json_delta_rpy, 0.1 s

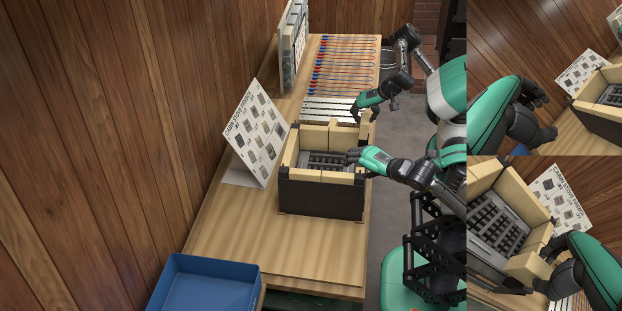R 362 -14 311, 2 -24 -97, 100 0 2, 26, tips 15 25 124, 24 67 126, 6 67 125, -10 42 56, -22 42 51. L 360 362 407, 47 -33 -82, -68 46 -57, 42, tips 15 -18 125, 22 -75 126, 4 -75 125, -13 -76 122, -28 -77 109. Base. Camera 347 1456 1360, 27 -73 -63, -96 -26 -11

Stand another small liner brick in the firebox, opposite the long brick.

{"right": {"position": {"x": 2.2, "y": 0.9, "z": -5.2}, "rotation": {"roll": -0.5, "pitch": 0.0, "yaw": 0.0}, "grip": 0.12, "thumb": {"thumb_x": 1.7, "thumb_y": 0.1, "thumb_z": 0.7}, "ring": {"ring_x": 0.5, "ring_y": 1.5, "ring_z": -1.6}}}
